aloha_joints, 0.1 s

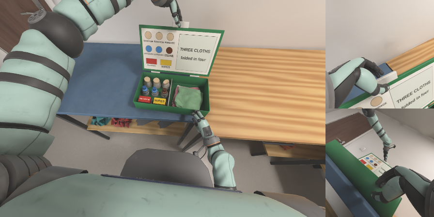R joints -30 0 -15 129 92 -23 -85, 353 -113 861, 76 33 -56, 51 22 83, 20, tips 13 23 104, 18 55 105, 3 56 105. L joints 98 34 -63 57 105 -69 72, 672 -5 1105, -11 -52 -85, -99 6 9, 26, tips 13 -21 104, 18 -59 105, 4 -61 105. Torso joints 236. Base. Head 6 54. Camera 131 7 1342, 46 6 -88, 10 -99 -1
[1.710, 0.591, -1.095, 0.998, 1.832, -1.198, 1.250, 0.32, 0.013, -0.021, 0.104, 0.018, -0.059, 0.105, 0.004, -0.061, 0.105, -0.521, 0.002, -0.259, 2.245, 1.613, -0.403, -1.486, 0.25, 0.013, 0.023, 0.104, 0.018, 0.055, 0.105, 0.003, 0.056, 0.105, 0.236, 0.000, 0.000, 0.000, 0.101, 0.949]

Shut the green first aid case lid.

[1.705, 0.587, -1.098, 1.002, 1.823, -1.188, 1.254, 0.31, 0.013, -0.020, 0.104, 0.018, -0.059, 0.106, 0.004, -0.060, 0.105, -0.509, 0.030, -0.271, 2.243, 1.609, -0.367, -1.486, 0.25, 0.013, 0.023, 0.104, 0.018, 0.056, 0.105, 0.003, 0.057, 0.105, 0.236, 0.000, 0.000, 0.000, 0.101, 0.949]
